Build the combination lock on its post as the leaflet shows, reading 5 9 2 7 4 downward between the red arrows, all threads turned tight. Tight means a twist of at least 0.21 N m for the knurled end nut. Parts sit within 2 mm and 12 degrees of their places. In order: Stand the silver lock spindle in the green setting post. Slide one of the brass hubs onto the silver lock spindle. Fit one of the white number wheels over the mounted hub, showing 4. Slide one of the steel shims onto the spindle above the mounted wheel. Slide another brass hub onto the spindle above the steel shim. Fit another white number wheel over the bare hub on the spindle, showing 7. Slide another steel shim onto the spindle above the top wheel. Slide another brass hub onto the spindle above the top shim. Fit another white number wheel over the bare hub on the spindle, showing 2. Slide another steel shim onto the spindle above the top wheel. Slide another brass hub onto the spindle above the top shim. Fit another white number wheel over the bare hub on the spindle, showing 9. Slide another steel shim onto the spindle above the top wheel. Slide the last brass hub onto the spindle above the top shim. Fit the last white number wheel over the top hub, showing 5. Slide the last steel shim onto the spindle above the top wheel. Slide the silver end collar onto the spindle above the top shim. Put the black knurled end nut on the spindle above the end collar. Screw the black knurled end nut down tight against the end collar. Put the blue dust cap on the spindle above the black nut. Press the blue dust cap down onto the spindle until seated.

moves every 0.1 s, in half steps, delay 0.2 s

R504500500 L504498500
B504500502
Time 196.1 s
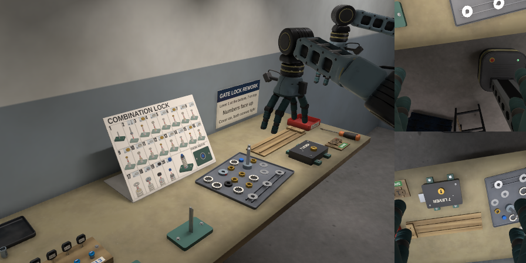C524 R626575543501600500420501440112t519434631i519566631m481566631r481434631e699540530 L563587462500600500580500560112t519566631i519434631m481434631r481566631e597549395

B514501507
B527502513
B537503519
B544503522
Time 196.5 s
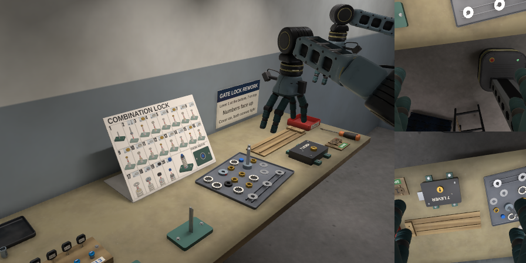C524 R621574545500600501422501438112t519434631i519566631m481566631r481434631e693540534 L560586462500600500579500562112t519566631i519434631m481434631r481566631e594549397

B546503523
B543503522
B536503519
B525502513
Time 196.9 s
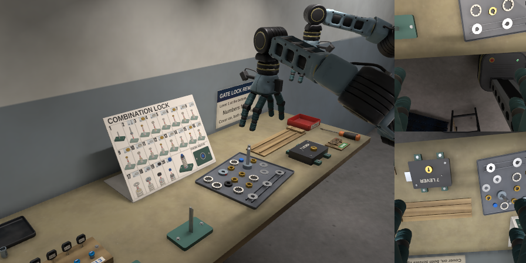C524 R598576556501600500426501432112t519434631i519566631m481566631r481434631e675540547 L544587469501600500574500567112t519566631i519434631m481434631r481566631e585549404

L508496493 B511501506
hold
R512496495
hold
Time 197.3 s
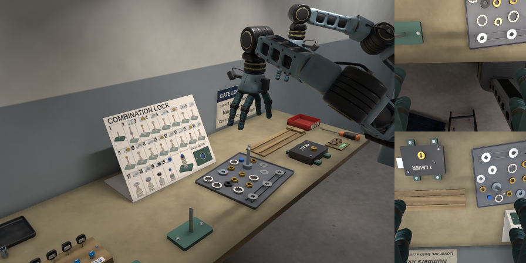C524 R593575557501600500428501431112t519434631i519566631m481566631r481434631e668539552 L541587469500600500573500569112t519566631i519434631m481434631r481566631e582550406

hold
hold
hold
hold
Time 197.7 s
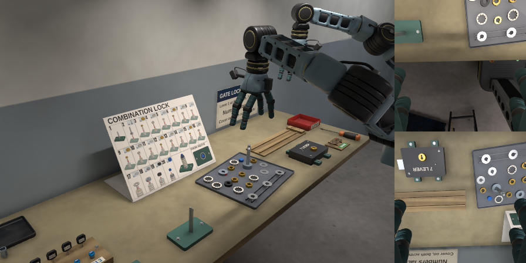C524 R594575557501600500428501431112t519434631i519566631m481566631r481434631e668540551 L541587469500600500573500569112t519566631i519434631m481434631r481566631e582549406

hold
hold
hold
hold
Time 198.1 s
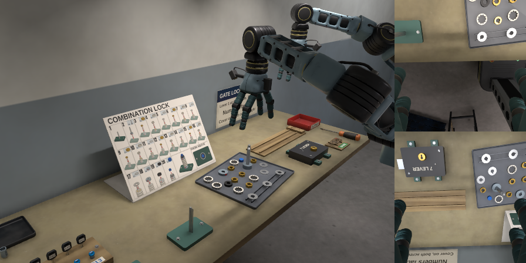C524 R594575557501600500428501431112t519434631i519566631m481566631r481434631e668540552 L541587468500600500573500568112t519566631i519434631m481434631r481566631e582550406

hold
L504502496502498500500
L501506488504496498500
L497516478510494493500
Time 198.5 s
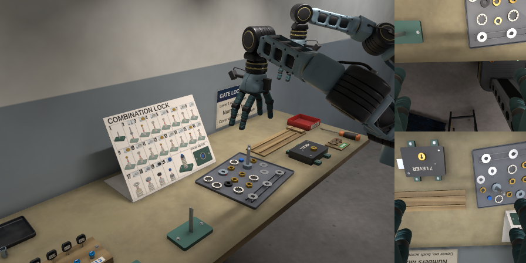C524 R594575557501600500428501431112t519434631i519566631m481566631r481434631e668540552 L541587469500600500573500569112t519566631i519434631m481434631r481566631e582550406

L492528472513490489500e494546472
L492544472519490483500e492564468
L497558478521490479500e486580471
L504572496524496474500e480598477
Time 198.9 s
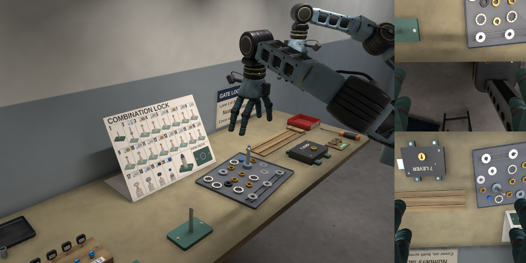C524 R594575557501600500428501431112t519434631i519566631m481566631r481434631e668540552 L540591465506600507569491572112t519566631i519434631m481434631r481566631e581557402

L513582521524502472500e470612494
L525588552526512470500e459620515
Re496504496 L538584588524522472500e451622541
L548574619525536476500e444614568
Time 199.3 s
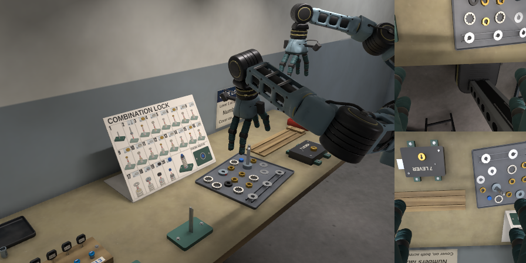C524 R594575557501600500428501431112t519434631i519566631m481566631r481434631e668540552 L541603467520596521566471569112t519566631i519434631m481434631r481566631e577573399

L554558645523550484500e438590596
L557542661522560493500e439558614
L557526665520568503500e444528626
L554514659519572513500e450496631
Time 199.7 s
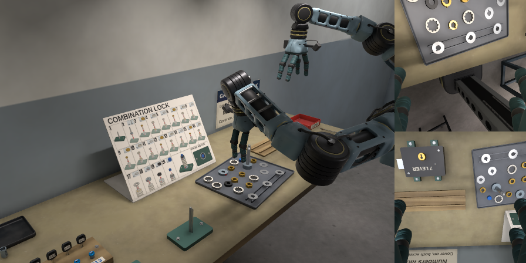C524 R594575557501600501428501431112t519434631i519566631m481566631r481434631e668540552 L549615491538589525577454544112t519566631i519434631m481434631r481566631e568589412

L550504647515574521500e460466627
Re494504498 L543496632510572529500e472444620
Re496504498 L529488612504566536500e483426611
L518482593499560542500e495416601
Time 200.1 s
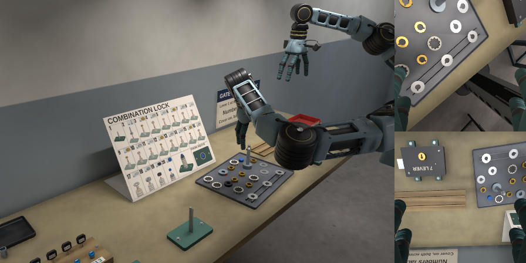C524 R594575557501600501428501431112t519434631i519566631m481566631r481434631e668540551 L556616512539591518591459510112t519566631i519434631m481434631r481566631e561587433

L503476574497552544500e504412586
L492472555495544544500e512410567
L483470539493536543500e518416555
L478470528492528539500e521424541
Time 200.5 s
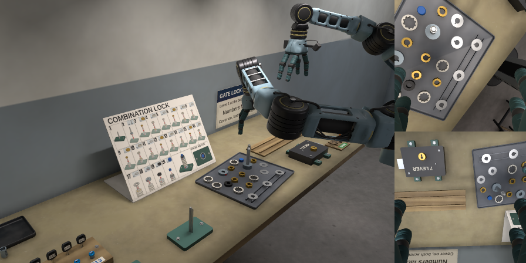C524 R594575557501600500428501431112t519434631i519566631m481566631r481434631e668540551 L557614525521598506596480481112t519566631i519434631m481434631r481566631e561573447

L477470518494520530500e518440533
L483476511495514522500e516456523
L490484505497508514500
L496490502
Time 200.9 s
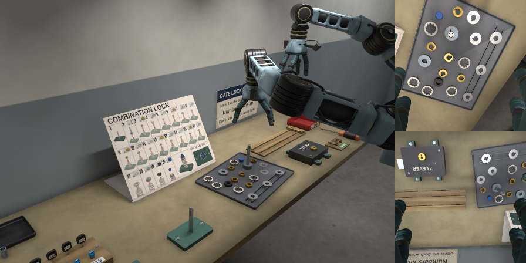C524 R594575557501600500428501431112t519434631i519566631m481566631r481434631e668540551 L553609528504600501595497469112t519566631i519434631m481434631r481566631e563563453

hold
hold
hold
hold
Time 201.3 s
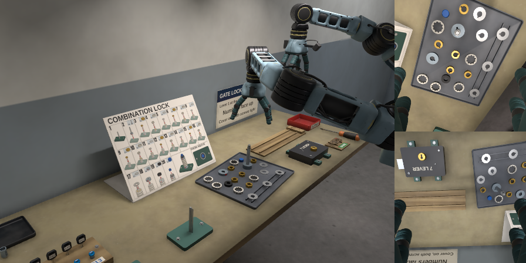C524 R594575557501600500428501431112t519434631i519566631m481566631r481434631e668540551 L552608529500600500594500467112t519566631i519434631m481434631r481566631e564561453

hold
hold
L506498500
hold
L506498500
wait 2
R525498514500506500500 L504506502t500490500i500510500m500510500r500490500
R546498531500512500500 L504514504t500488500i500512500m500512500r500488500
R571498551500520500500 L506520506t500489500i500511500m500511500r500489500
R586500563500524500500e584470557 L507520508t500489500i500511500m500511500r500489500
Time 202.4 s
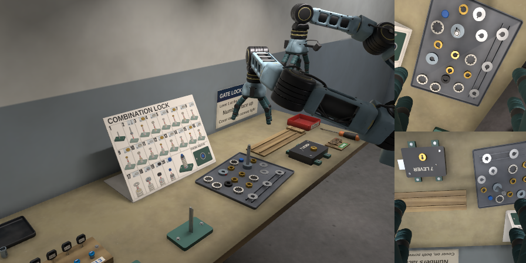C524 R598575560501600501425501434112t519434631i519566631m481566631r481434631e671538554 L553610529501600500594500467097t519556631i519443631m481443631r481557631e564561453

R595500570500526500500e590472554 L506522506t500489500i500511500m500511500r500489500
R597500570500528500500e591478548 L504526506t500489500i500511500m500511500r500489500
R597500570498528500500e590492552 L504532506t500489500i500511500m500511500r500489500
R597500572498528498500e586504555 L505536510t500489500i500511500m500511500r500489500
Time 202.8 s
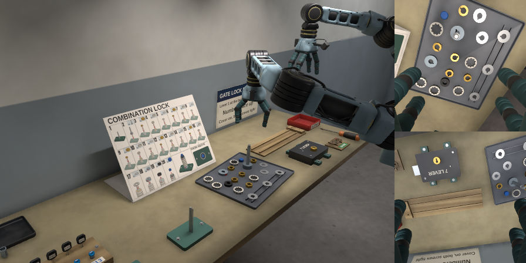C524 R610575569500600501417501444112t519434631i519566631m481566631r481434631e685533563 L553613530500600500594500467074t519544631i519454631m481454631r481546631e564562454

R597498572500528498500e583508549 L505538512500500502500t500489500i500511500m500511500r500489500
R597500572500528498500e581510541 L505540512t500488500i500511500m500511500r500489500
R595500570500526498500e578510531 L505540510t500488500i500512500m500512500r500488500
R590498564500524500500e572510523 L505538508t500494500i500512500m500512500r500488500
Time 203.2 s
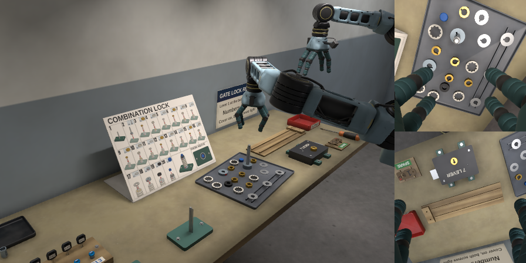C524 R625575581500600500410500457112t519434631i519566631m481566631r481434631e700534571 L553619532500600500594500467048t519531632i519466632m481466632r481534632e563564456

R573498551500520500500e555508516 L504534506t500495499i500506499m500506499r500494499
R555498539500516500500 L502530506
R531500522 L502526506t500493499i500508498m500508498r500492498
L502526506t500500501i500501500m500501500r500499500
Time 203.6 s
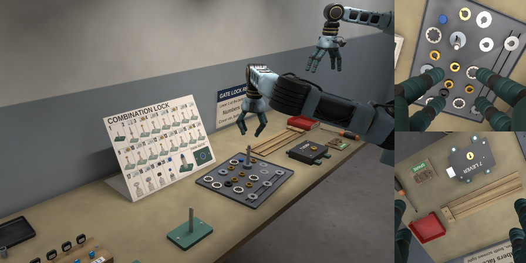C524 R637575590500600500405500468112t519434631i519566631m481566631r481434631e711535574 L554625533500600500594500467030t519522631i519476631m481476631r481524631e563567457

R506500502502502498500 L502526506t500494499i500510498m500510498r500490498
L502524506t500502501i500499501m500499501r500501501
L502518504t500502500
L502514502
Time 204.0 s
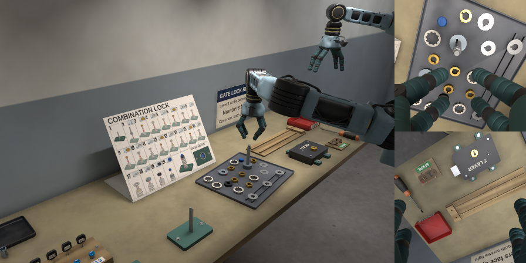C524 R639575592501600500404501470112t519434631i519566631m481566631r481434631e712535574 L554629535500600500594500467020t519518631i519482630m481482630r481518630e563568458

L502510500
L502508500
L502508500
L502508502
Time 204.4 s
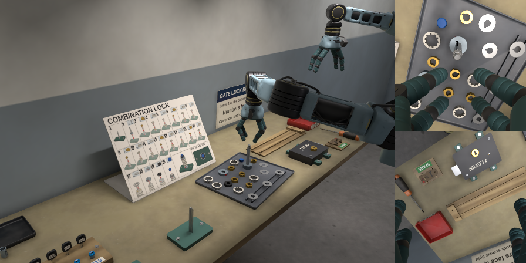C524 R639575592501600500404501471112t519434631i519566631m481566631r481434631e712535574 L554631535500600500594500467027t519522631i519479631m481479631r481521631e563569459

L502506502
L502506500
hold
hold
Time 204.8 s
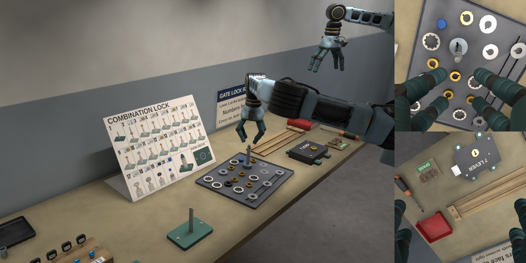C524 R639575592501600500404501471112t519434631i519566631m481566631r481434631e712535574 L554633536500600500594500467027t519522631i519479631m481479631r481521631e563570459

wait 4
R504498498 L500498498
hold
hold
R504498498
hold
hold
L500520504500494500500
L501544508500490500500
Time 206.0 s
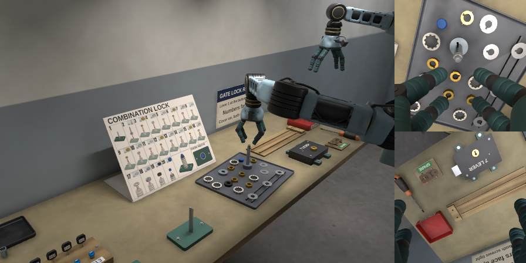C524 R639575592501600500404501471112t519434631i519566631m481566631r481434631e712535574 L554633535500600500594500467027t519522631i519479631m481479631r481521631e563570459

L501564508
L500570506
L502564500
L502554498
